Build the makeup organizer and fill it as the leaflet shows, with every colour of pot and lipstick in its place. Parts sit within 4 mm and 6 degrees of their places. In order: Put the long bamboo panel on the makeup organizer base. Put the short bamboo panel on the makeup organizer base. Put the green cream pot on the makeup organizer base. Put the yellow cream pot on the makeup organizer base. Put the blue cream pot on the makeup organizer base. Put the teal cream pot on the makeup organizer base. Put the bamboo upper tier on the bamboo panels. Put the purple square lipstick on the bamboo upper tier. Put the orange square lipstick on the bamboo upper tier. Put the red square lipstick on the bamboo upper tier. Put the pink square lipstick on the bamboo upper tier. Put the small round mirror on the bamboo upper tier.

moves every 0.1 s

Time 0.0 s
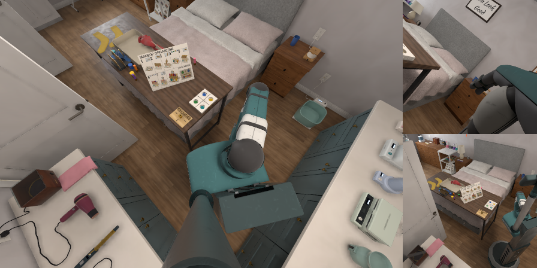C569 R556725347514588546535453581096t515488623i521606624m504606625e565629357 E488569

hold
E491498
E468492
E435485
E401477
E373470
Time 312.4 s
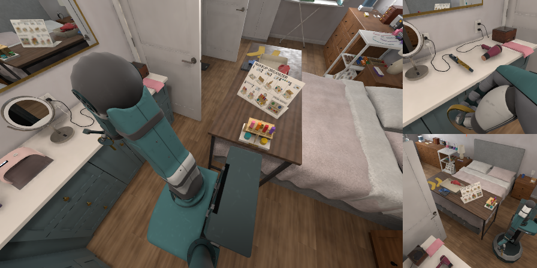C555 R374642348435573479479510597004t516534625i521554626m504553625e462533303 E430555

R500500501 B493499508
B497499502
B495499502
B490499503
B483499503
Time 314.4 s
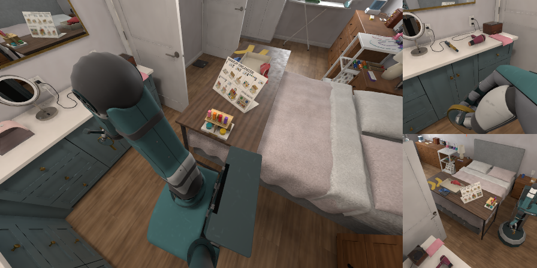C555 R374642349435573479480510597004t515534625i521554626m504553625e462533303 E430555

B422500512
B422500512
B423500511
B423500512
B425500512
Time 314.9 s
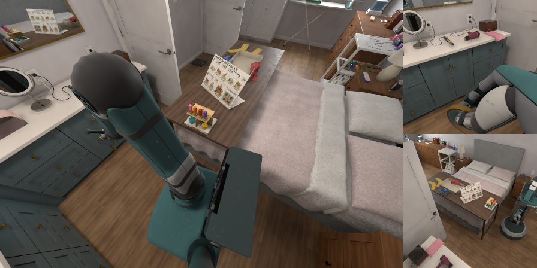C555 R374642349435573479480510597004t515534625i521554626m504553625e462533303 E430555

B427500512
B429500511
B432500510
B435500510
B439500510
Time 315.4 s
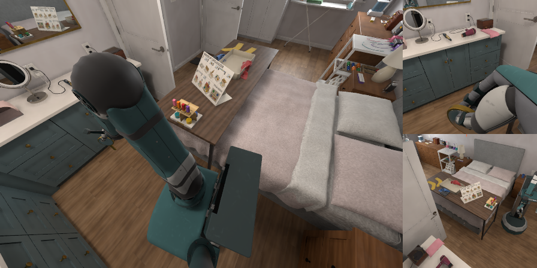C555 R374642349435573479480510597004t515534625i521554626m504553625e462533303 E430555

B443500509
B448500508
B452500507
B457500507
B463500506
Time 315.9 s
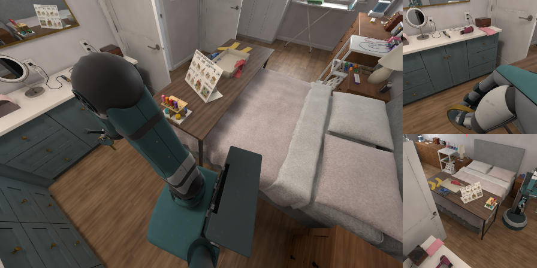C555 R374642349435573479480510597004t515534625i521554626m504553625e462533303 E430555

B469500505
B475500504
B480500503
B486500502
B492500500
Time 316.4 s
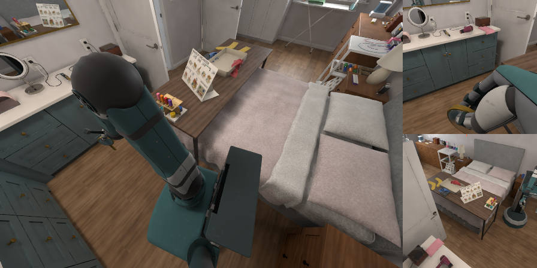C555 R374642349435573479480510597004t515534625i521554626m504553625e461533303 E430555

hold
hold
Rt500508497m500496498
hold
hold
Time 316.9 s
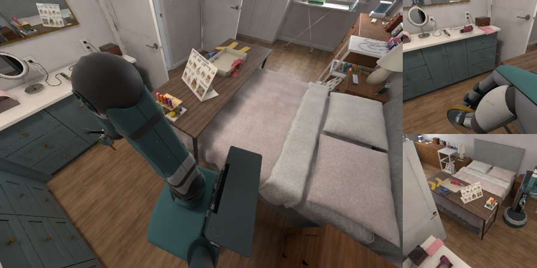C555 R374642349435573479480510597004t516534624i521554626m504553625e462533303 E430555

hold
hold
R507498509500502500500
R514495520501505500500
R522492532501509501500
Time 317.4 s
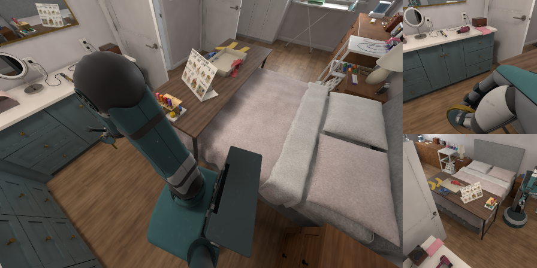C555 R377641352434573482483509598004t516534624i521554626m504553625e463532303 E430555

R527491540501511501500
R531490545501512501500t500508498i499495497
R533489547502512501500
R534489548502513501500
R533489548502513501500
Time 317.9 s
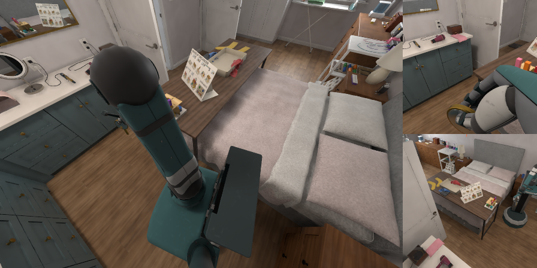C555 R391636374431572497503507600004t516534624i520554625m504553625e469532305 E430555

R533489549502512501500
R534490549502512500500
R534490549502512500500
R534489548502511501500
R534489548502511500500
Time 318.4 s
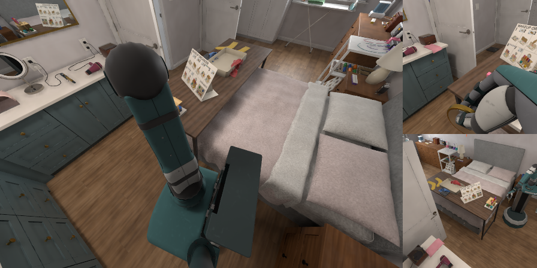C555 R405631396430571511521505598004t516534624i520554625m504553625e472532310 E430555

R534489549502511500500
R534489549502510500500
R534490548502510500500
R534490548502510500500
R534491548502509500500
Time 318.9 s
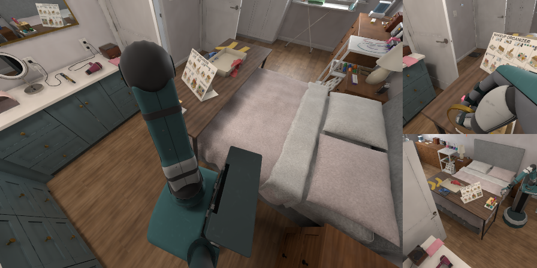C555 R423625423434570526539503592004t516534624i520554625m504553625e474535318 E430555

R534492549503509500500
R534494549503508500500
R534497548502508500500
R532502546502507500500t499508498i500496499
R525518535503506500500
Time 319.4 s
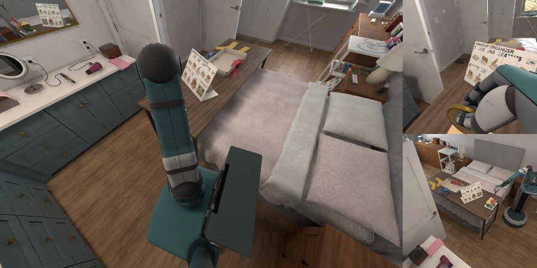C555 R439623448438569537551500586004t516534624i520554625m504553625e475541331 E430555

R516534521
R508535509502502500500
R504526502
R502514499
hold
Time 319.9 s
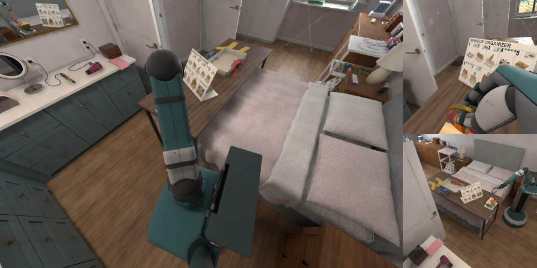C555 R443636454439568541554498584004t515535624i521554625m504553625e475548340 E430555

hold
hold
R494503503500499499500
R487507506500497499500
R483509508500497499500
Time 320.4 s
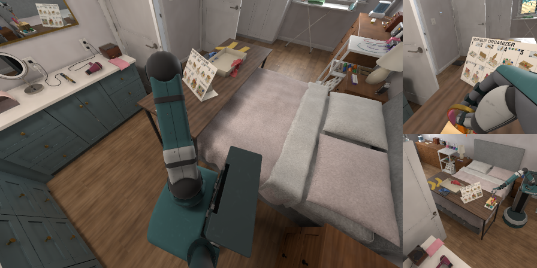C555 R440639455439568539552497586004t515535624i521554625m504553625e474549342 E430555

R484508507499497499500
R490506504
R496506501
hold
R500501500
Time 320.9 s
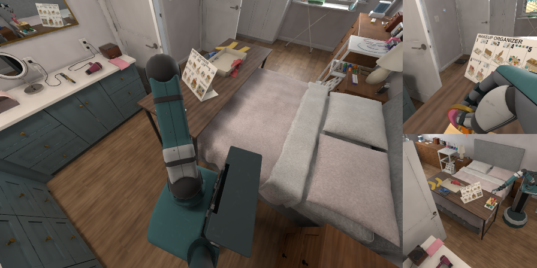C555 R436642457438569537550498587004t515535624i521554625m504553625e472552345 E430555

hold
hold
R500502500
R500504500
R500505500
R500505500
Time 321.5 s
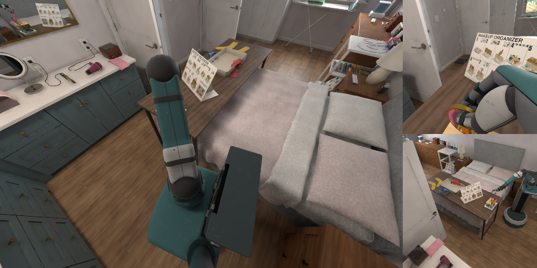C555 R436643457438569538550498587004t515535624i521554625m504553625e472553346 E430555

hold
hold
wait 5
R499503499
R499506499
R500509499
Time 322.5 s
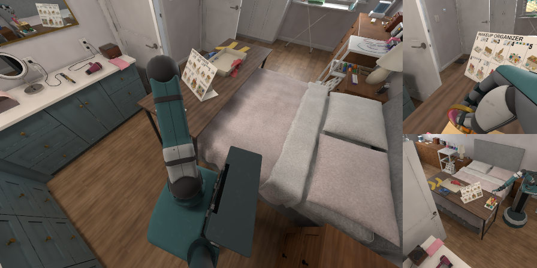C555 R436645457438569537550498587004t515534624i521554625m504553625e471554347 E430555

R500508500
R500508500
R500508500
hold
hold
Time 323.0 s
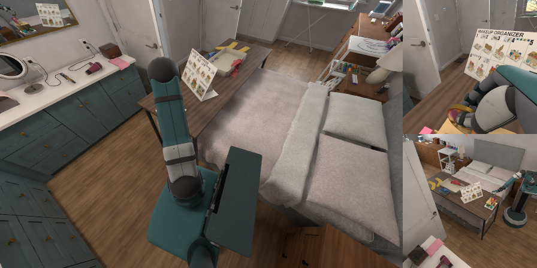C555 R436649457438569537550498587004t515534624i521554625m504553625e471556348 E430555

hold
Rt499506498i500497499m500497498
R500500500t500502500i500499500m500499500
Rt500499500i500501500m500501500
Rt500497500i500503500m500503500
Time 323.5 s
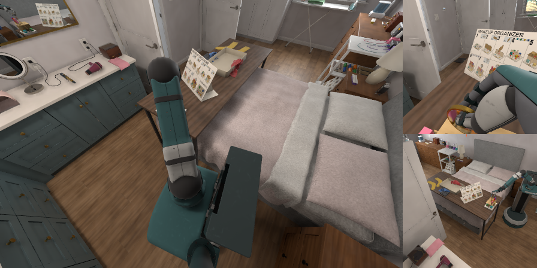C555 R436649457438569537550498587006t515533625i521555625m504554626e471556348 E430555

Rt500495500i500505500m500505500
Rt500489500i500513500m500514500
Rt500494500i500511500m500512500
Ri500507500
Rt500501500
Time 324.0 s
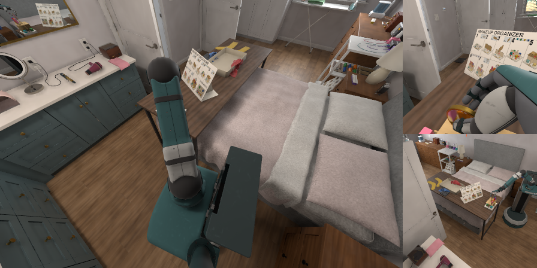C555 R436649457438569537550498587027t515525625i521567625m504567625e471556348 E430555

hold
R501498499
R504491497
R508482494500501500500t500495500i500505500m500505500
R512475489t500488500i500512500m500512500
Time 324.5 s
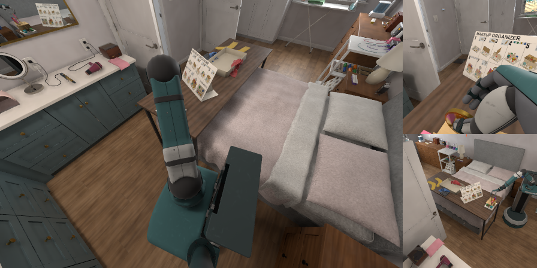C555 R438644455439569538551497586031t515524625i521569625m504570625e472553346 E430555

R514474483500501499500
R516480472499501498500
R518487460497500497500
R520491452497500496500
R521491449497500496500
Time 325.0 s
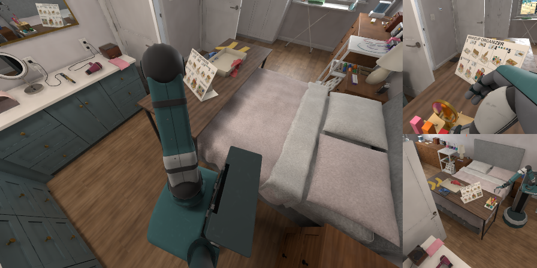C555 R448636437442573537551497586050t515514625i521579625m504580626e477541331 E430555

R521492449496500496500
R521492449496500496500
R520493451496500496500
R519493454497500497500
R514495464497500497500
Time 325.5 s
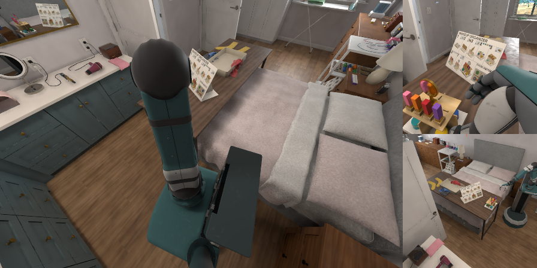C555 R458632414446577534552498585050t515514625i521579625m504580626e482531310 E430555

R510497475497500498500
R505499488
hold
hold
hold
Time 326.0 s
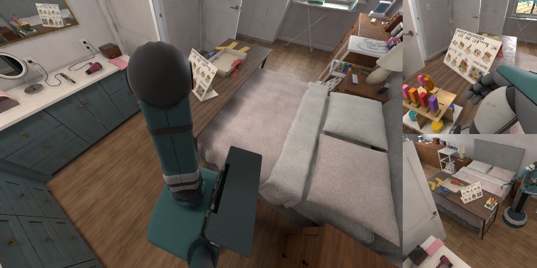C555 R461632407448579532552500585050t515514625i521579625m504580626e484529303 E430555

hold
hold
hold
hold
hold
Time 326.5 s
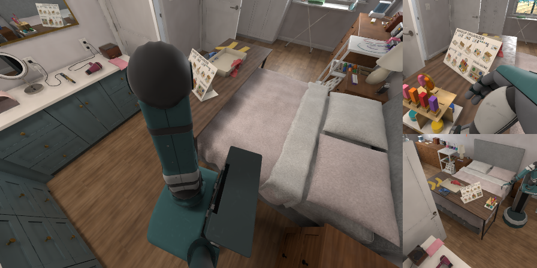C555 R461632407448579532552500585050t515514625i521579625m504580626e484529303 E430555

done
